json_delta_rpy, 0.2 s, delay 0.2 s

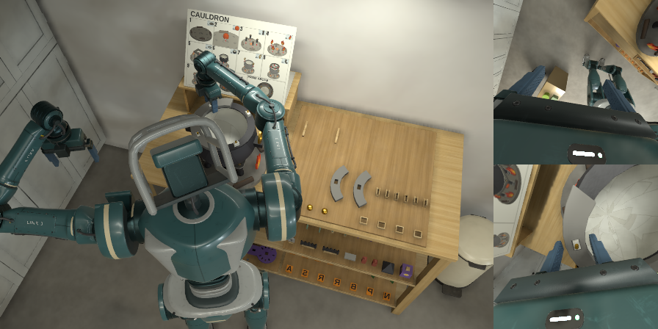R 598 -46 252, 0 1 -100, -92 -39 0, 50. L 299 364 403, 0 0 -100, 0 -100 0, 110. Base. Camera -483 -111 1469, 55 -3 -84, -10 -99 -4

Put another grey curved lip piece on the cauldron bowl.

{"right": {"position": {"x": -0.1, "y": 0.1, "z": 9.4}, "grip": 0.46}}
